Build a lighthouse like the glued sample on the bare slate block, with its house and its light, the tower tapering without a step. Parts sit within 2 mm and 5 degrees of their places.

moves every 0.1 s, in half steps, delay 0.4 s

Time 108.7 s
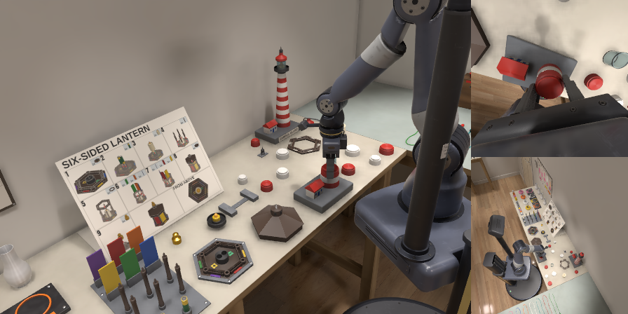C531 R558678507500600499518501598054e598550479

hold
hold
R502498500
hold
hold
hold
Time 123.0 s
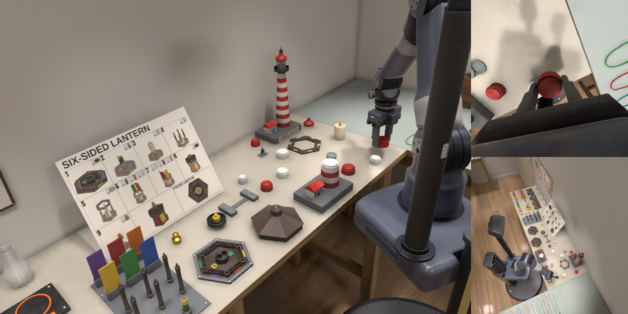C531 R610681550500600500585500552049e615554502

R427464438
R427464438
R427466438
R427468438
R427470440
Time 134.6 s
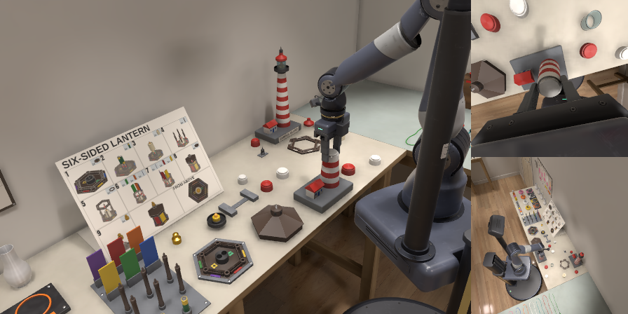C531 R559664507500600500572500569046e609547471

hold
hold
R500500500500500500517
hold
hold
R502500500
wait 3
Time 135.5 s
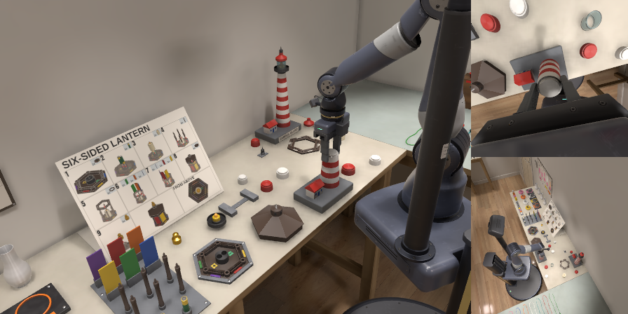C531 R558664506500600500572500569046e609547471

hold
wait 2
R502482500
R504464504
R520456524
R539456545
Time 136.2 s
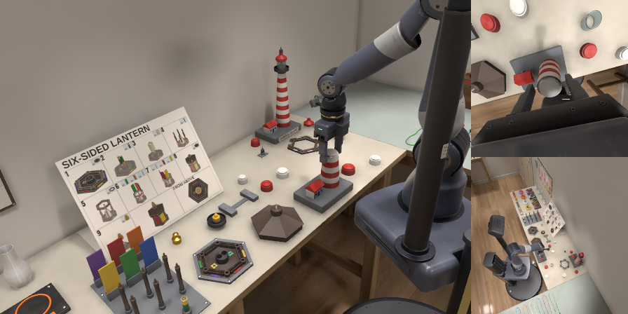C531 R559664506500600500572500569063e609547471

R555470563
R565490571
R565520571
R555550563
R541578545
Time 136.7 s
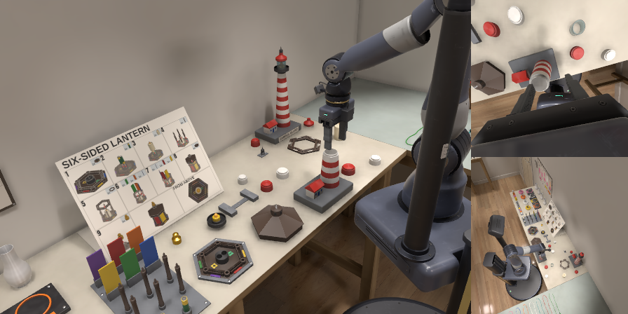C531 R564655513499600500572501569063e615546467

R528592530
R517596517
R509592507
R504570502
R502544500
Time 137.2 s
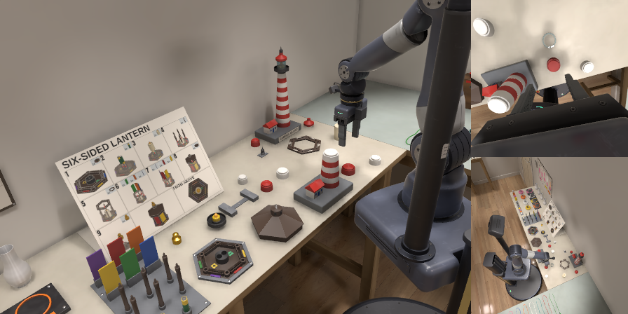C531 R578666529499600499572501569063e611547476

R502520500
hold
hold
hold
hold
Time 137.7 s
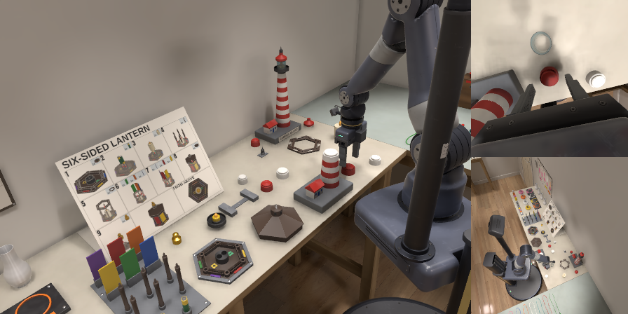C531 R580685531500600500572500569063e601553494

R500514500
R498528500
R500534498
R502532498
R502524500
R500514500
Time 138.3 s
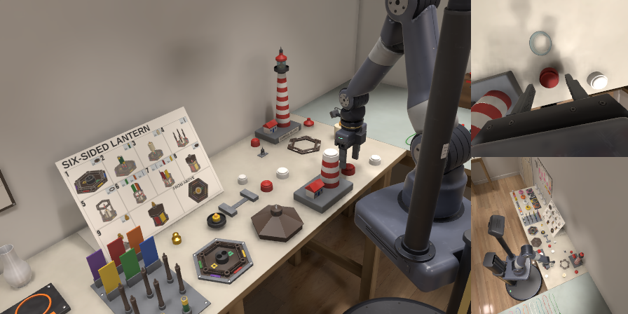C531 R580688531500600500572500569063e600554496

R500506500
hold
hold
hold
R502500498500500500471
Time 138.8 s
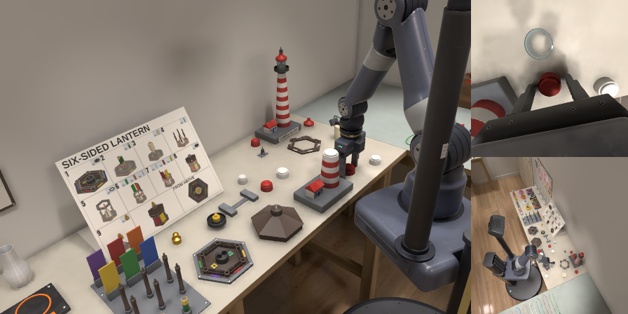C531 R579694531500600500572500569063e596557502

hold
hold
hold
hold
hold
R500488500
